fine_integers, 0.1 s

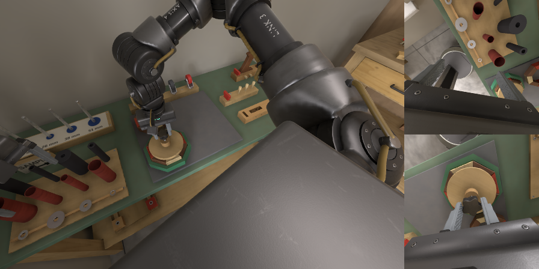R 454 -148 998, 0 0 -100, 32 95 0, 38. L 440 180 1110, 0 0 -100, 61 -80 0, 110. Camera 106 -46 1465, 45 -37 -82, -64 -77 0
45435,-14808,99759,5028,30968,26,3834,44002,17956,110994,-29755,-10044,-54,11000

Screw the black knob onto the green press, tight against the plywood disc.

45523,-14740,99644,5056,30962,28,2842,44007,17943,110993,-29755,-10046,-54,11000
